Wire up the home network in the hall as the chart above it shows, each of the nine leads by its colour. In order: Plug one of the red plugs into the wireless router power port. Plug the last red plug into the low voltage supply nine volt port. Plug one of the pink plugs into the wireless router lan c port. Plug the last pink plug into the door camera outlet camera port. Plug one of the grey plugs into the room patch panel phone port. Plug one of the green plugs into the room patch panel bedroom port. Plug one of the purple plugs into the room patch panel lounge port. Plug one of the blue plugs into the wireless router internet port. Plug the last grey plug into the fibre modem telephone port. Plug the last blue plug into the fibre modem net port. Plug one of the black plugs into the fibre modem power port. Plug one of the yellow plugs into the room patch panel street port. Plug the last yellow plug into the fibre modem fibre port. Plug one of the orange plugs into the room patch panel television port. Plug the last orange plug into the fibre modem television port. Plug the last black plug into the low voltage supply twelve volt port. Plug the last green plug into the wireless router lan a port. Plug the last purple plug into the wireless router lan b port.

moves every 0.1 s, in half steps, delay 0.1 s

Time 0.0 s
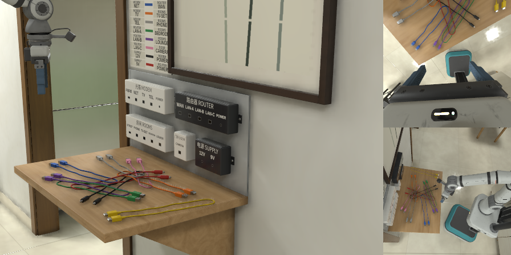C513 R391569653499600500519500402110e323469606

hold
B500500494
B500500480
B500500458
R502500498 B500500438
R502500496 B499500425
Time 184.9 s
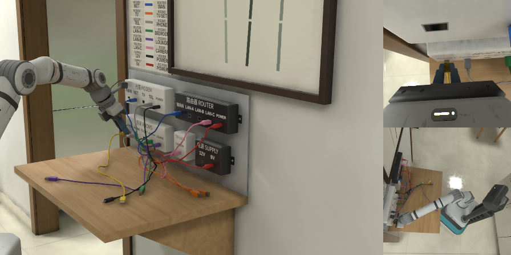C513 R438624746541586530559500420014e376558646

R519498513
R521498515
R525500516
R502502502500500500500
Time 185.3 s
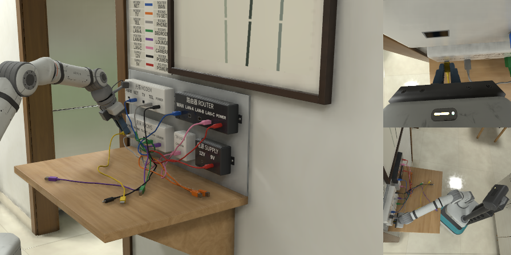C513 R439624747540587529559500420014e377559647

R496502498
hold
hold
hold
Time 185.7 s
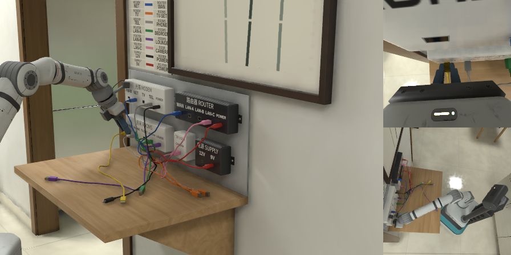C513 R439624747540587530559500420014e377559646

hold
R494502496
R490502493
hold
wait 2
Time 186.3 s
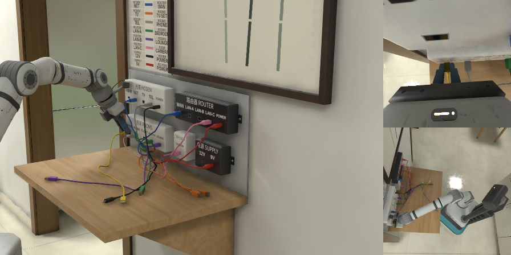C513 R439624747541586530559500420014e376558646

R492502495
R494502496
R496502498
R498502498
R500502500
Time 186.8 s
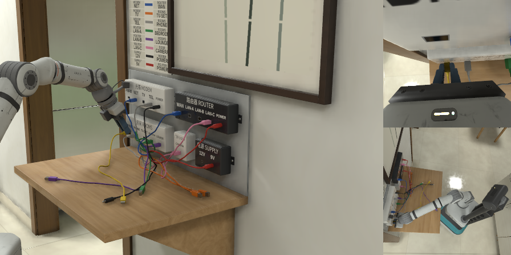C513 R439624747540587530559500420014e376559646

R502502502
R504502502
hold
R506502504
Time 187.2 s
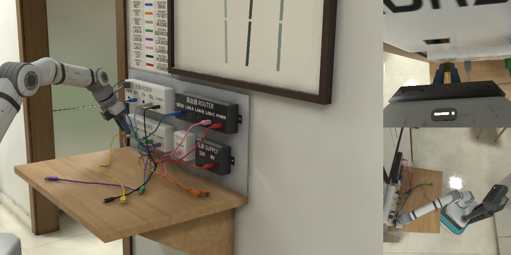C513 R439624747540587529559500420014e377560647

R508502507
R510504507
R511504509
R513504509
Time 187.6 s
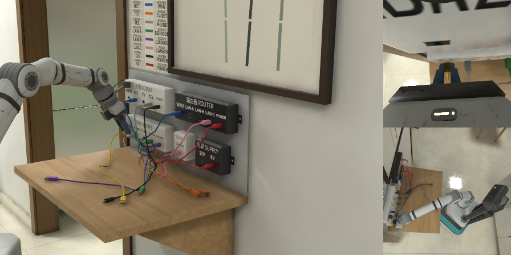C513 R439624747539588528559500419014e377560647

R515504511
R517504511
R519504513
R521504515
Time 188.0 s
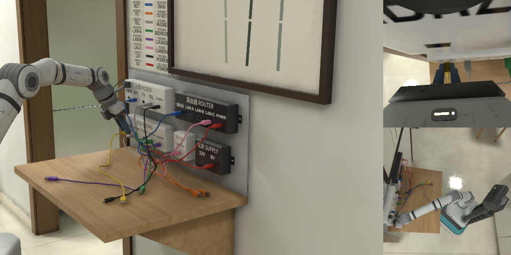C513 R439624747539588527559500419014e378561648

R504504502502500498500
hold
R504504502502498498500
hold
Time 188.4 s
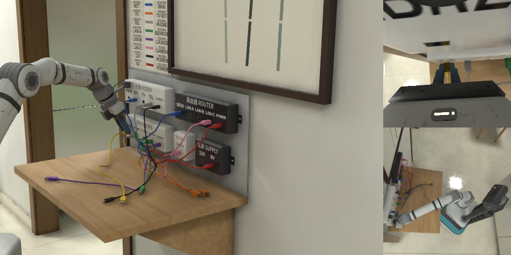C513 R439624747539588528559500419014e377560647

hold
hold
R504504502502500498500
hold
hold
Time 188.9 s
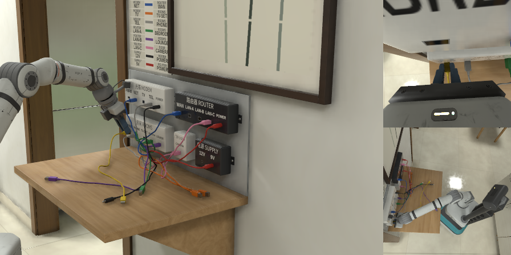C513 R439624747540587529559500419014e377560647

hold
R500500500
hold
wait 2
R500500500500500500510
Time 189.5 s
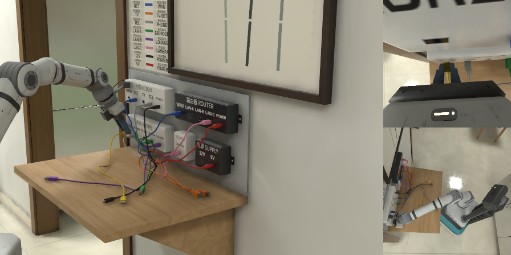C513 R439624747540587529559500419014e377559647

R500500500500500500509
hold
hold
R500500500
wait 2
R489486491
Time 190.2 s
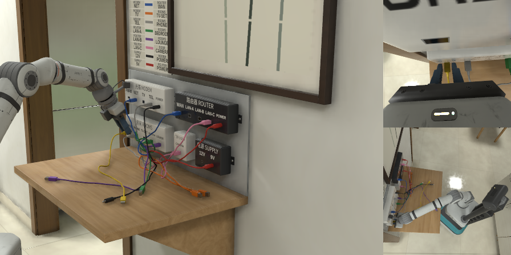C513 R439624747540587529559500419023e377559647

R473470482
R456454469
R445450460
R433442451
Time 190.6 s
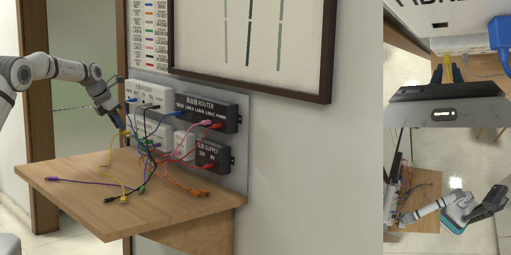C513 R433617743540587529559500419023e373555642

R430438445
R440444436500506500500
R457456429500514500500
R479472422500528500500
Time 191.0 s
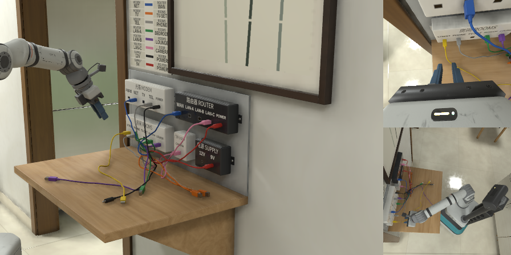C513 R420606731541587529557500418023e364544629

R498486416498540500500
R518500407498552500500
R535510400500558500500
R543516395500562500500
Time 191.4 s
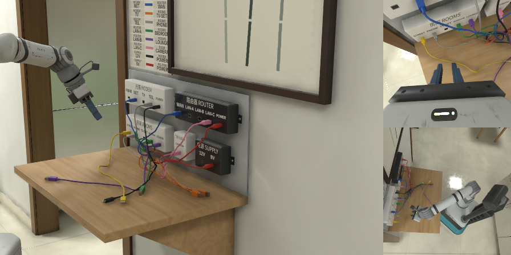C513 R421603712548586515529500404023e360539619

R546518389500564500500
R546518389500566500500
R546518389500566500500
R546518389498566498500
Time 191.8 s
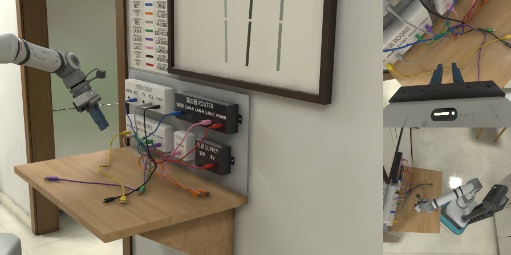C513 R430607690550586492484501401023e360537613

R544518387498566498500
R542518389498566500500
R542520389498564500500
R542520391498564500500
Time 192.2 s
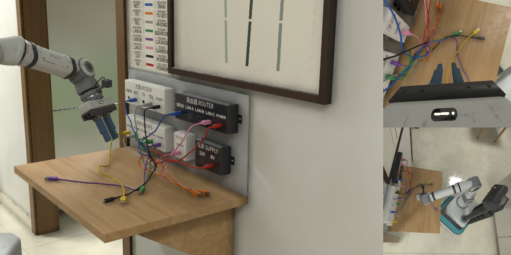C513 R439611666541586470441500420023e363537610

R539518392498566500500
R537518394498566500500
R537520396498562500500
R533524404498558500500
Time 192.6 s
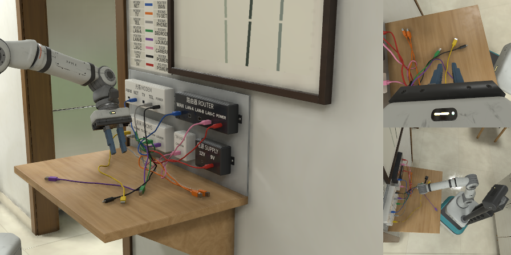C513 R447615644523585453411500455023e369538609

R526530416498552498500
R517536431498544498500
R510540445500534500500
R507540458500518500500
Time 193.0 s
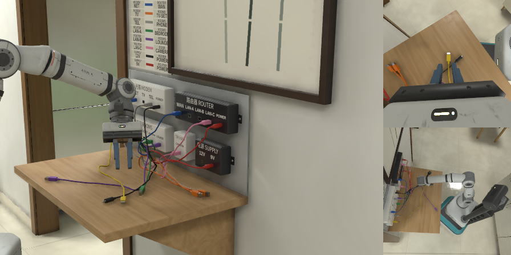C513 R452621627506585447401500489023e377540607

R504536470500506500500
R501522484
R500508496
hold
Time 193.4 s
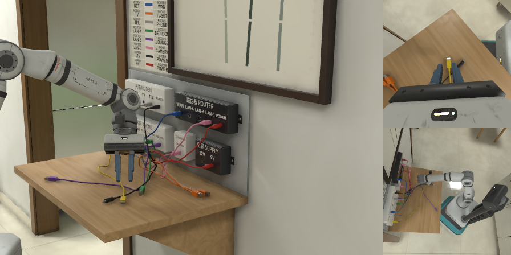C513 R453628622503585447400500495023e380541606

hold
R498516496
R495534492
R495546488
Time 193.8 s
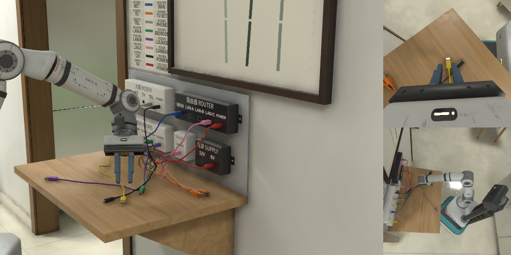C513 R453630622503585447400500494023e380541606

R495546488
R497540492
R498528496
R500514498
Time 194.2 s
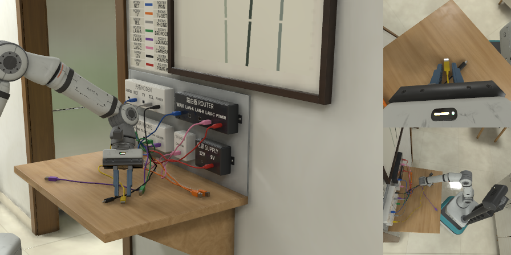C513 R452639620503585447400500494023e382542607

hold
R500500500
hold
R500500500500500500477
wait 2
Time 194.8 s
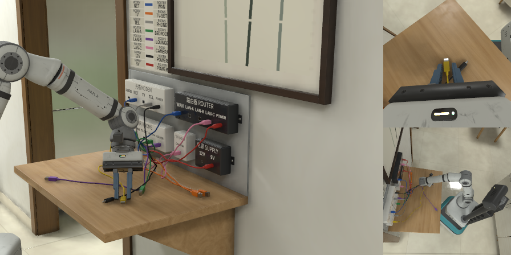C513 R452640619503585447400500494022e383542608

hold
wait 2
R500496500
R500478502
R500456506
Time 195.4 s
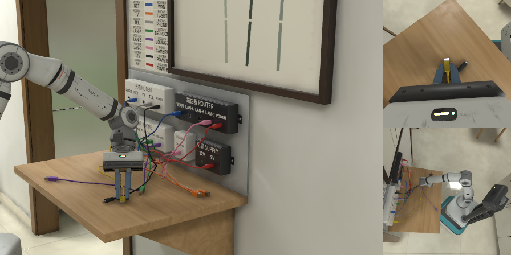C513 R452640619503585447400500494014e383542608

R497438520
R498428532
R499420538500492500500
R500414536500482500500
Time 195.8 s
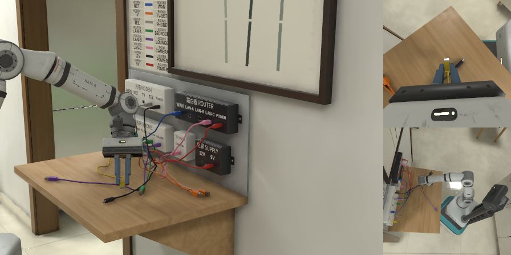C513 R452628623503585447400500494014e379540607

R500408530500470500500
R502404524498460500500
R502402522498454500500
R498402532498450500500
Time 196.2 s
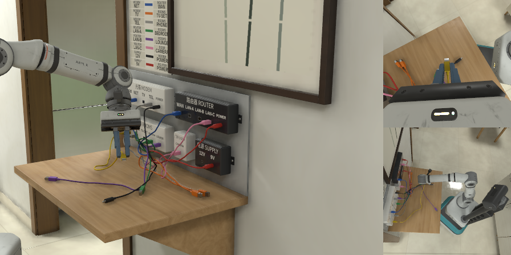C513 R452609630513585449403500475014e372538605

R488420557500448498500
R478446585500448498500
R475472603498448500500
R472488608498450500500
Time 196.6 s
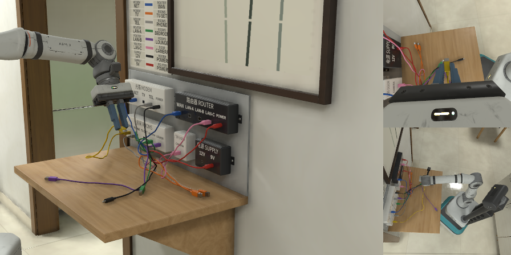C513 R450593641532585457419501441014e364536602

R470494610500450500500
R470494610502448500500
R470494610502448500500
R468496612500448498500
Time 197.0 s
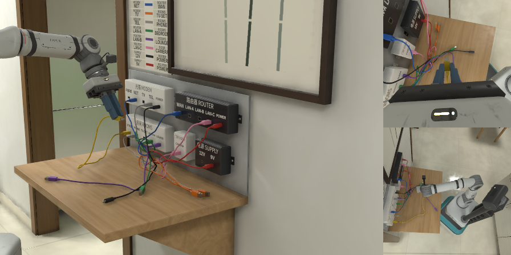C513 R444591664545584471446500416014e362536606

R468496612500448498500
R468494612500448500500
R468492612500450500500
R466492612502450500500
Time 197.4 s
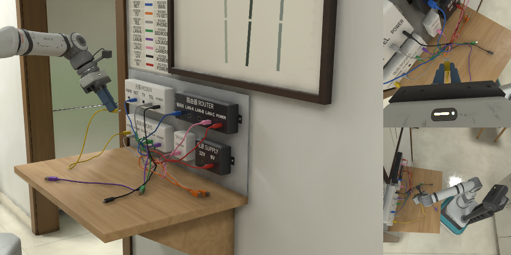C513 R437590687553584489480500402014e361537612

R466492612502448500500
R466490612502448498500
R466490612500448498500
R468490610500450498500
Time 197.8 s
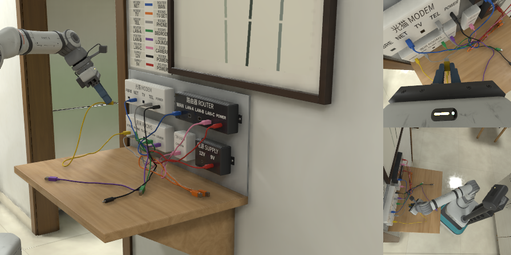C513 R430588711554584509517500401014e362540619

R478496609502452500500
R493504600502456500500
R519512579502466500500
R540516557502478500500
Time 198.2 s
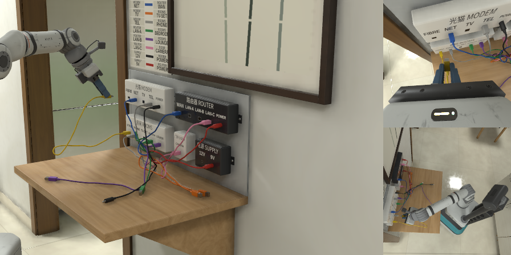C513 R425587733548583527549500413014e364545630

R548516537500490500500
R540512527
R521506515
hold
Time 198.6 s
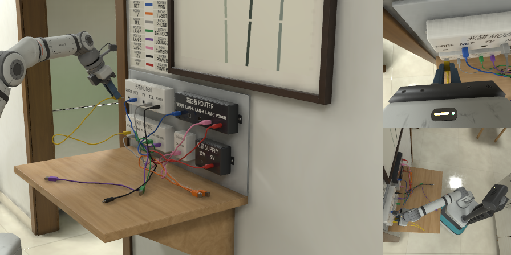C513 R433590742545584532558500418014e370551639

hold
R500498498
hold
hold
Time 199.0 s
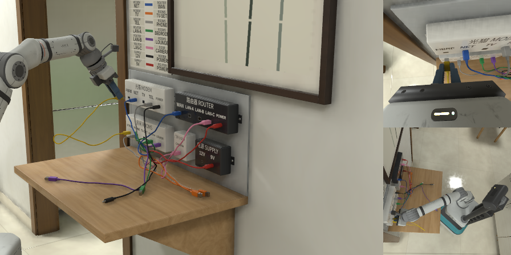C513 R434591743545583532558500418014e371552639

hold
hold
R502500502
R506502504500498498500
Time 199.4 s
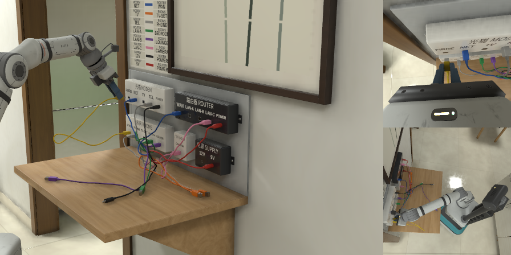C513 R434590743545583532558500418014e371552639

R510502507
R509502509502496500500
R509502509
R510502507
